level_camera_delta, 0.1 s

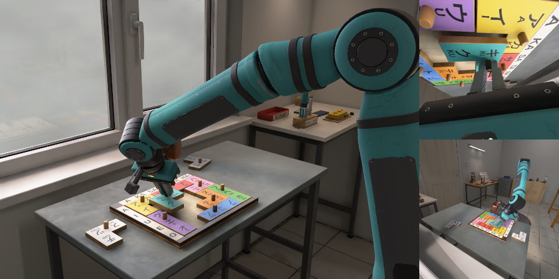R -114 480 1005, 20 83 52, -93 0 36, 11. Camera 534, 0 31 95, 100 -1 0

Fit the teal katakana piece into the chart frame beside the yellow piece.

R500505499500499501489
